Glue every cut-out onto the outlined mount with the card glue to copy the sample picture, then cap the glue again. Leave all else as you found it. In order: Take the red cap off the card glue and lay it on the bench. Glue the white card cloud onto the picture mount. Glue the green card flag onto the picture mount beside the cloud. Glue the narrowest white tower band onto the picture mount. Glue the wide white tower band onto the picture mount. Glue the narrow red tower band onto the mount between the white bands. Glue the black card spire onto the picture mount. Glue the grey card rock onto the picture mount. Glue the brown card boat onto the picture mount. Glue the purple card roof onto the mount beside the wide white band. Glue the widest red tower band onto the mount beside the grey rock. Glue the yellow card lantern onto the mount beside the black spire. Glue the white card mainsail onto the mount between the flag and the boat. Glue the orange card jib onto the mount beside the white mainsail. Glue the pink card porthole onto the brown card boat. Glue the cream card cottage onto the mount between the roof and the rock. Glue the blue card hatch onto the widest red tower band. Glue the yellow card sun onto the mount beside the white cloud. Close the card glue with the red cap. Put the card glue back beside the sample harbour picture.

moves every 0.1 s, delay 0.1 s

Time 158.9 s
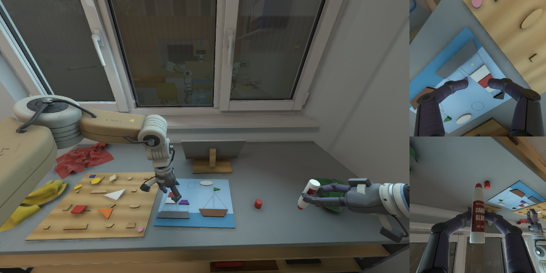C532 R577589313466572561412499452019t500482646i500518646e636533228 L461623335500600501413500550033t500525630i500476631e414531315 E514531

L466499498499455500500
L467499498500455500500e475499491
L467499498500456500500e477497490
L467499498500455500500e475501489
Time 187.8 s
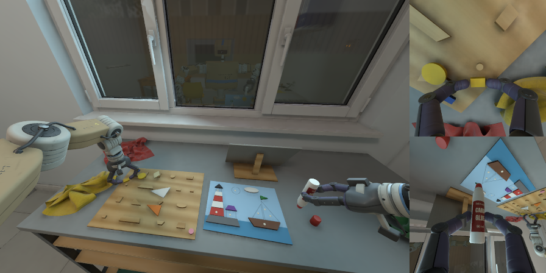C532 R577589313466571562412500452019t500482646i500518646e637535229 L404635364499600500418500443028t500523630i500478631e405545313 E514531

Li500505500
Lt500502500i500501500
Lt500500499i500503498
Lt500498498i500505497
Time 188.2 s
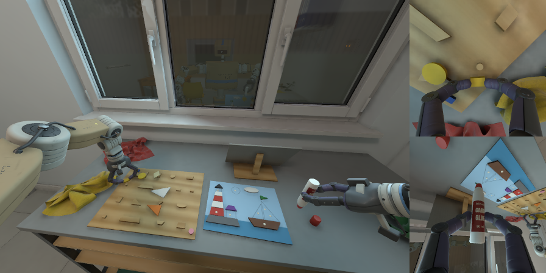C532 R577589313466571562412500452019t500482646i500518646e637535229 L404635365499600500418500443021t500520630i500481631e405545313 E514531

Lt500497498i500506497
Lt500497499
hold
hold
L501489498500502500500
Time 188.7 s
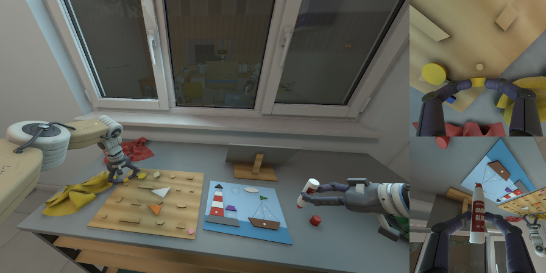C532 R577589313466571562412500452019t500482646i500518646e637535229 L404635365499600500418500443020t500519630i500483630e405545313 E514531

L504479498500504500500
L519474496500509500500e501479501
L535477494500515500500
L545484493500519500500
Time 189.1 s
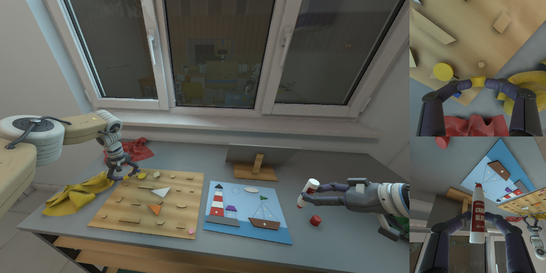C532 R577589313466571562412500452019t500482646i500518646e637535229 L407628364500600500414500449020t500520630i500483630e404540312 E514531

L548493494500519500500
L550497493500518500500
L550498493500518500500
L549499493499518499500
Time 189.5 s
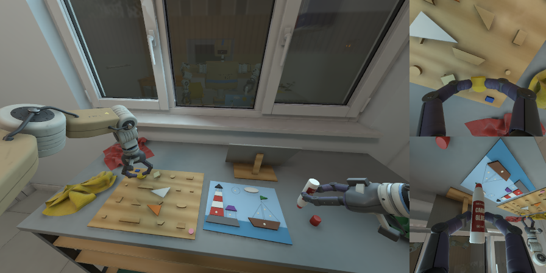C532 R577589314466571562412500452019t500482646i500518646e637535229 L426624362499600501404499474020t500520630i500483630e409536314 E514531

L548500494499518499500
L548501494500518500500
L546503494500517500500
L538504494500514499500
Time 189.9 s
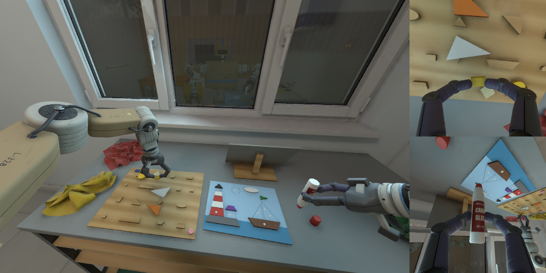C532 R577589313466571562412500452019t500482646i500518646e637535229 L447625360499600500400499500020t500520630i500483630e421535316 E514531

L525503496500509499500
L512501498500505499500
hold
hold
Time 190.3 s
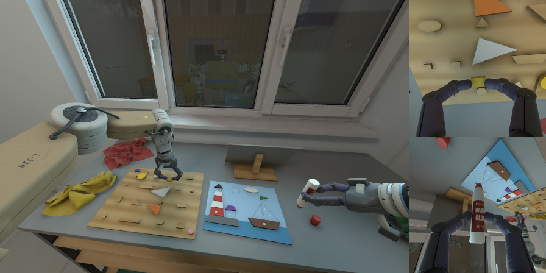C532 R577589313466571562412500452019t500482646i500518646e636535229 L459626358500600500401500515020t500520630i500483630e429537317 E514531

Lt500496498i500505499
hold
hold
L498499499
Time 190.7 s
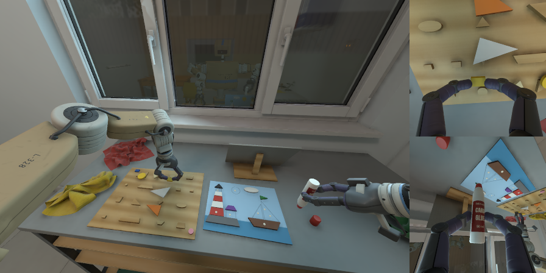C532 R577589313466571562412500452019t500482646i500518646e637535229 L459627359500600500401500516020t500519630i500483631e429537317 E514531

hold
Ri500469484 L498499499
hold
hold
